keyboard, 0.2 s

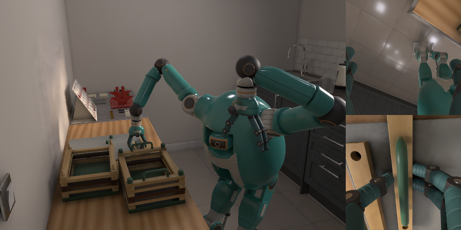R -221 727 1614, -3 100 -1, -97 -3 -25, 22, tips 0 -20 145, 12 19 146, -12 18 146. L 220 383 906, 0 100 0, -66 0 75, 126, tips 0 75 145, 12 -74 147, -12 -74 147. Base. Camera 1552, -1 31 95, 100 2 0

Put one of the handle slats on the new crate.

R> r1 x17 thumb 0 14 -9 index 0 -11 -5 middle 0 -11 -5
